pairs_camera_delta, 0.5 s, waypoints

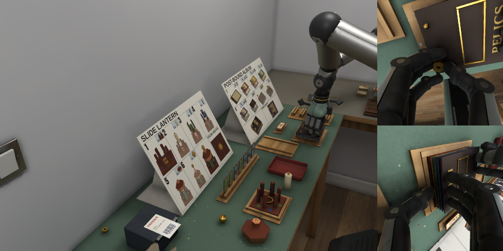R 582 -16 1545, -33 92 -18, -40 -32 -86, 18, tips 0 -18 145, 23 17 147, 0 17 146, -23 17 146. L 549 27 1442, 4 88 47, 77 -33 55, 13, tips 0 13 143, 23 -2 142, 0 -17 147, -23 -1 142. Base. Camera 785, -5 -88 -47

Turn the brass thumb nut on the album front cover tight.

R: position x=-1 y=+1 z=+0 rotation rx=-0.1 ry=+0.2 rz=+0.1 grip=-1 thumb thumb_x=+0 thumb_y=+0 thumb_z=+0 index index_x=+0 index_y=-1 index_z=+0 middle middle_x=+0 middle_y=-1 middle_z=+0 ring ring_x=+0 ring_y=+0 ring_z=+1 | L: position x=-1 y=+2 z=-2 rotation rx=+0.4 ry=+7.2 rz=+3.7 grip=-13 thumb thumb_x=+0 thumb_y=-16 thumb_z=-7 index index_x=+0 index_y=+0 index_z=+0 middle middle_x=+0 middle_y=+19 middle_z=-7 ring ring_x=+0 ring_y=+1 ring_z=+0 | base forward=+0 left=+0 turn_left=+0.0
